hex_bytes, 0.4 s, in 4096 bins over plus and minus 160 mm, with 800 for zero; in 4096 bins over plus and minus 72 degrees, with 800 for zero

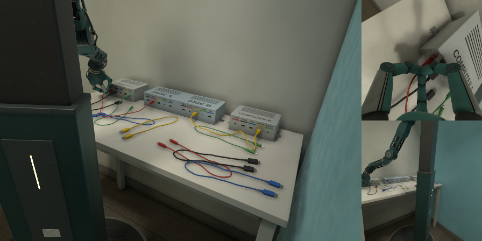R -384 419 1212, 26 85 45, 97 -22 -13, 0, tips 0 -9 137, 5 3 134, -8 5 137. Base. Camera 454, 2 43 90, 100 -5 0

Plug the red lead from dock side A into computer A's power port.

7EF7EE7F4800800800FB18007EE8178198138257EF80C819800800800
